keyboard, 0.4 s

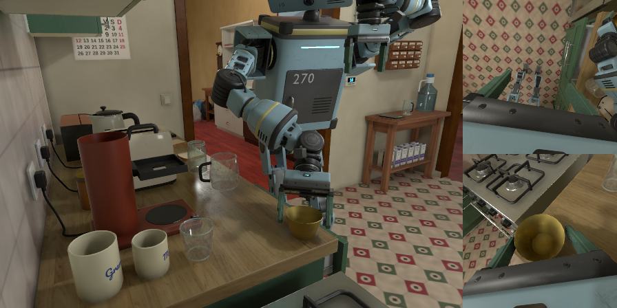R 159 363 624, -21 62 -75, -97 -2 25, 98. L 398 37 934, 0 100 0, -95 0 -31, 110. Camera 1215, -1 30 95, 100 3 0

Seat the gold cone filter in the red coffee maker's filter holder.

R> x8
